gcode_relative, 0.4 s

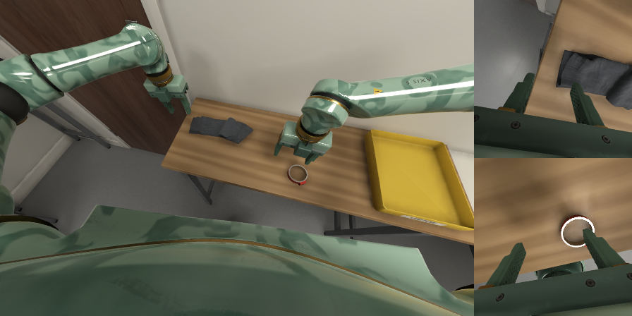R 381 -131 79, 1 1 -100, -19 -98 -1, 85. L 517 260 82, 1 -8 -100, 0 -100 8, 54. Base. Camera 140 7 504, 45 6 -89, 13 -99 0

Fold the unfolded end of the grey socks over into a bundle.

T1 G91 G1 X-12.3 Y-21.2 Z-1.2
